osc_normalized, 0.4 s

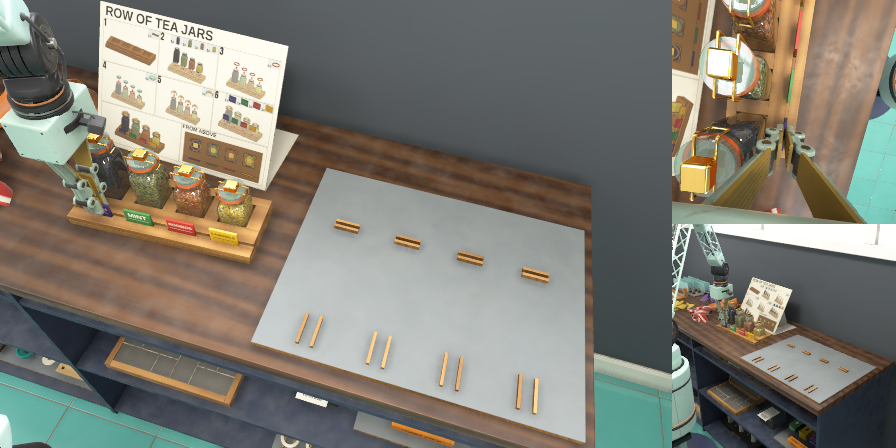R 549 254 882, 0 -1 -100, -100 -5 0, 3. Base. Camera 50 -351 1656, 60 15 -78, 29 -96 4

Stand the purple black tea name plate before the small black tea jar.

[0.000, 0.000, 0.000, 0.007, -0.010, -0.001, 0.79, 0.000, 0.000, 0.000]
